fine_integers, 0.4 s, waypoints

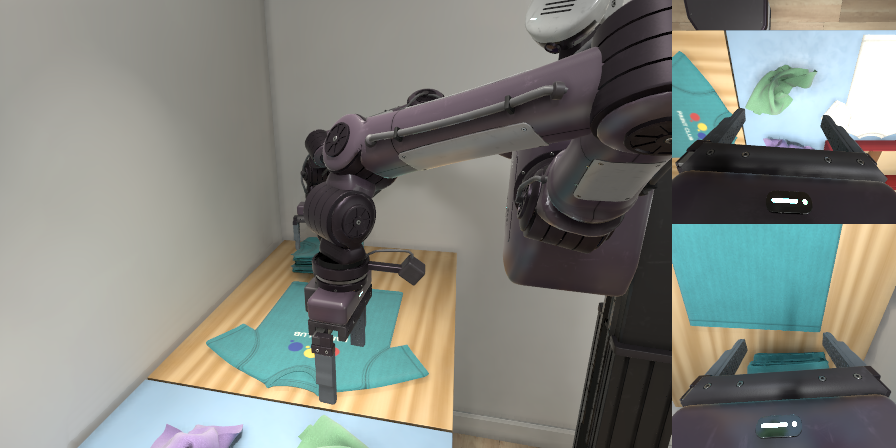R 611 -197 142, 2 2 -100, 97 24 2, 110. L 332 390 241, 0 0 -100, 0 100 0, 110. Base. Camera 165 847 610, 33 -88 -34, -94 -34 -3
61104,-19722,14170,-19415,-24689,-413,11000,33201,39046,24110,-4,-31391,32,11000,0,0,0

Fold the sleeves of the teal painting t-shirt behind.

60731,-21334,13158,-21232,-23141,94,11000,33182,39075,24109,-3,-31389,42,11000,-2,0,2
